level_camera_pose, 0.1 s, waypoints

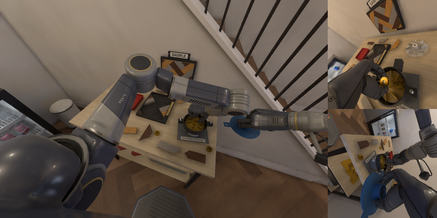R 368 400 279, 8 82 57, -99 0 13, 45, tips 15 15 124, 23 75 125, 6 75 126, -10 43 56, -22 42 51. L 164 435 341, 0 100 1, 57 0 -82, 22, tips 14 -28 124, 24 -65 125, 6 -66 125, -10 -43 56, -22 -42 50. Base. Head 20 47. Camera 556, 0 73 68, 100 0 0
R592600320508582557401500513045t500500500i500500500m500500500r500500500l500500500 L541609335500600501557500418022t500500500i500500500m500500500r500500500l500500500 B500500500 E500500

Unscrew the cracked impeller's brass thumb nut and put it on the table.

R592600320507582557401500513031t501523496i499489498m501489497l501499501 L541609335500600501550500413025t500502500i500499500m500499500r501500500 B500501500 E495500
